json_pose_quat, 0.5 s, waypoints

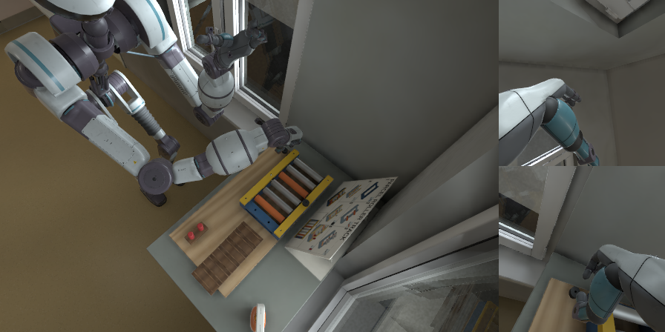R 737 311 850, 0 0 -100, 29 96 0, 19, tips 24 31 133, 25 85 136, 8 54 93. L 585 126 1449, 18 -66 73, -78 -55 -30, 119, tips 21 14 152, 30 -130 154, 6 -130 154. Base. Camera 1028 -362 1937, -29 39 -87, 78 62 2
{"right": {"position": [0.737, 0.311, 0.850], "rotation": [0.002, -0.145, -0.989, 0.001], "gripper": 0.019, "thumb": [0.024, 0.031, 0.133], "index": [0.025, 0.085, 0.136], "middle": [0.008, 0.054, 0.093]}, "left": {"position": [0.585, 0.126, 1.449], "rotation": [0.379, 0.235, -0.282, 0.849], "gripper": 0.119, "thumb": [0.021, 0.014, 0.152], "index": [0.030, -0.130, 0.154], "middle": [0.006, -0.130, 0.154]}, "base": [0.000, 0.000, 0.000]}

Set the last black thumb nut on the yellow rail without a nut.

{"right": {"position": [0.734, 0.307, 0.809], "rotation": [0.002, -0.146, -0.989, 0.000], "middle": [0.008, 0.054, 0.092]}, "left": {"thumb": [0.021, 0.013, 0.152]}}
